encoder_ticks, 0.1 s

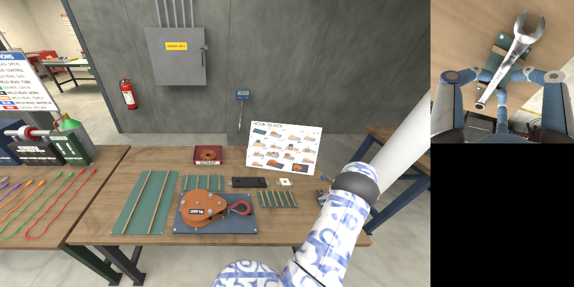R joints 43 61 -7 61 8 59 43, 479 -439 12, 1 1 -100, -7 -100 -1, 34, tips 0 -25 133, 21 13 133, -22 13 133. Torso joints 577. Base. Camera 27 150 745, 80 0 -60, -1 -100 0
2539,2738,1967,2739,2140,2720,2539,34,0,-25,133,21,13,133,-22,13,133,577,0,0,2048

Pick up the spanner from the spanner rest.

2539,2749,1968,2739,2141,2708,2538,34,0,-25,133,22,13,133,-23,13,133,577,0,0,2048
